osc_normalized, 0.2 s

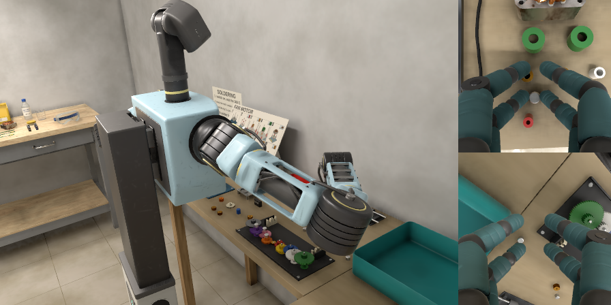R 356 -256 112, 0 0 -100, -71 70 0, 20, tips 19 -19 131, 19 18 131, -19 18 131, -19 -18 131. L 228 661 32, 55 2 -84, 4 -100 0, 8, tips 19 13 131, 19 -12 131, -19 -14 131, -19 14 131. Base. Camera -250 -930 727, 39 85 -36, 89 -45 -8

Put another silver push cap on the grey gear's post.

[0.000, 0.000, 0.000, 0.000, 0.000, 0.000, 0.64, 0.000, 0.000, 0.000, 0.000, 0.000, 0.000, 0.000, 0.000, 0.000, 0.000, 0.000, 0.000, -0.001, 0.000, 0.210, 0.000, 0.000, 0.000, 0.84, 0.000, 0.000, 0.000, 0.000, 0.000, 0.000, 0.000, 0.000, 0.000, 0.000, 0.000, 0.000, 0.000, 0.000, 0.000]
